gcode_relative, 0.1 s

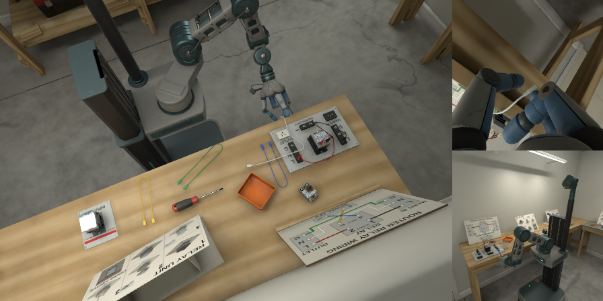R 451 -198 812, -3 -82 -58, 100 -4 1, 19, tips 0 -20 157, -23 0 98, 0 18 158, -126 0 136. Base. Camera 77 -739 1996, 8 38 -92, 93 -37 -7

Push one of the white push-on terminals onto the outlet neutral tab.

G91 G1 X0.4 Y-0.7 Z0.5 A1.7 B-0.7 C-2.1 S19.2
